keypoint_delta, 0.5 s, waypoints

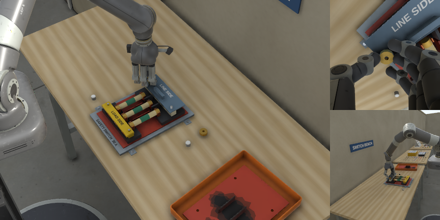R -119 1341 1338, 0 100 0, -16 0 -99, 23, tips 0 -21 175, 30 14 176, 0 26 179, -30 13 176. Base. Camera 2293, -3 75 66, 100 4 0

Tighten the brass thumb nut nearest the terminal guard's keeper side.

R500499499520500497481500503t500497499i500503500m500503500r500503500 B500500500
